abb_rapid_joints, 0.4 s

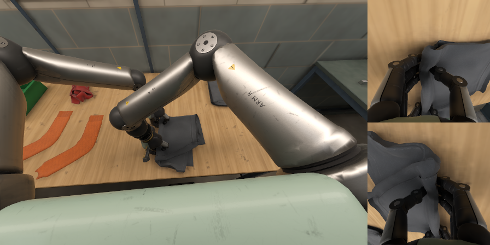R joints 101 -20 -118 93 -69 14 116, 359 92 22, -1 -21 -98, 9 97 -21, 9, tips 0 -11 142, 23 13 145, 0 16 146, -23 14 146. L joints 103 23 -127 100 -47 10 -110, 517 84 23, -2 -19 -98, -10 -98 19, 7, tips 0 9 142, 23 -13 146, 0 -16 146, -23 -12 145. Torso joints 706. Base. Head -5 57. Camera 124 -4 620, 54 -5 -84, -9 -100 0
T_ROB_R: MoveAbsJ [101.3,-20.1,-117.8,92.8,-69.3,14.2,116.0], vmax, fine, tool0;
T_ROB_R: g_MoveTo 9.0;
T_ROB_R: Set_thumb [0.0,-11.0,142.2];
T_ROB_R: Set_index [23.0,13.0,145.1];
T_ROB_R: Set_middle [0.0,15.7,145.7];
T_ROB_R: Set_ring [-23.0,13.8,145.7];
T_ROB_L: MoveAbsJ [102.9,23.5,-126.6,99.7,-47.1,10.3,-110.0], vmax, fine, tool0;
T_ROB_L: g_MoveTo 7.0;
T_ROB_L: Set_thumb [0.0,8.9,141.7];
T_ROB_L: Set_index [23.0,-12.6,145.6];
T_ROB_L: Set_middle [0.0,-15.8,146.2];
T_ROB_L: Set_ring [-23.0,-12.1,145.3];
Set_torso [706.3];
Set_base [0.0,0.0,0.0];
Set_head [-5.0,57.0];

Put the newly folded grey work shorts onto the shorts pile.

T_ROB_R: MoveAbsJ [106.8,-16.0,-113.6,99.3,-70.0,16.4,117.8], vmax, fine, tool0;
T_ROB_R: g_MoveTo 0.0;
T_ROB_R: Set_thumb [0.0,0.9,136.9];
T_ROB_R: Set_index [23.0,6.3,142.7];
T_ROB_R: Set_middle [0.0,6.8,142.7];
T_ROB_R: Set_ring [-23.0,5.4,142.7];
T_ROB_L: MoveAbsJ [107.3,23.0,-124.1,101.9,-50.8,13.1,-106.6], vmax, fine, tool0;
T_ROB_L: g_MoveTo 0.0;
T_ROB_L: Set_thumb [0.0,-1.7,137.3];
T_ROB_L: Set_index [23.0,-4.9,142.7];
T_ROB_L: Set_middle [0.0,-4.7,142.7];
T_ROB_L: Set_ring [-23.0,-5.6,142.8];
Set_head [-4.9,56.9];
